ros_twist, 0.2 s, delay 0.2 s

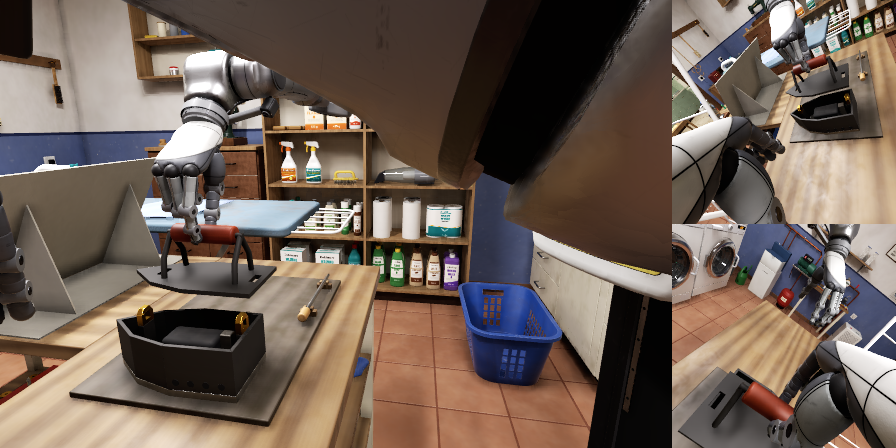R 662 -78 196, -1 0 -100, 38 92 -1, 9, tips 16 33 134, 16 69 135, 7 49 68, -11 47 60. L 750 216 207, 0 0 -100, -26 97 0, 104, tips 9 10 133, 25 -112 135, 6 -113 135, -11 -113 131. Camera 576 453 327, -18 -95 -24, -98 19 -2

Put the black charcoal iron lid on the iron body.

right_twist: {linear: {x: 0.027, y: 0.066, z: -0.025}, angular: {x: 0.00, y: 0.00, z: 0.00}}
right_gripper: {position: 0.000}
right_thumb: {thumb_x: 0.000, thumb_y: 0.000, thumb_z: 0.000}
right_index: {index_x: 0.000, index_y: 0.000, index_z: 0.000}
right_middle: {middle_x: 0.000, middle_y: 0.000, middle_z: 0.000}
right_ring: {ring_x: 0.000, ring_y: 0.000, ring_z: 0.000}
left_twist: {linear: {x: 0.000, y: 0.002, z: 0.000}, angular: {x: 0.00, y: 0.00, z: 0.00}}
left_gripper: {position: 0.104}
left_thumb: {thumb_x: 0.000, thumb_y: 0.000, thumb_z: 0.000}
left_index: {index_x: 0.000, index_y: 0.000, index_z: 0.000}
left_middle: {middle_x: 0.000, middle_y: 0.000, middle_z: 0.000}
left_ring: {ring_x: 0.000, ring_y: 0.000, ring_z: 0.000}
